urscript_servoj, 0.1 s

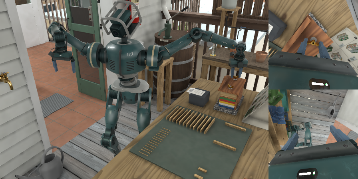R joints -10 128 33 112 -49 92 -143, 351 -300 326, 0 0 -100, 0 -100 0, 110. L joints 41 130 -95 56 -39 75 109, -46 774 190, 0 1 -100, -20 98 1, 39. Torso joints 365. Base. Camera 1591 449 920, -85 -21 -47, -23 97 -3
servoj([-0.1765, 2.2318, 0.5678, 1.9488, -0.8474, 1.5979, -2.5004]) # right
rq_move(0) # right
servoj([0.7165, 2.2734, -1.6546, 0.9809, -0.6743, 1.3061, 1.9016]) # left
rq_move(165) # left
set_torso([0.365])
set_base([0.000, 0.000, 0.0000])

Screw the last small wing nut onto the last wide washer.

servoj([0.7222, 2.2703, -1.6638, 0.9877, -0.6748, 1.2941, 1.9032]) # left
rq_move(188) # left
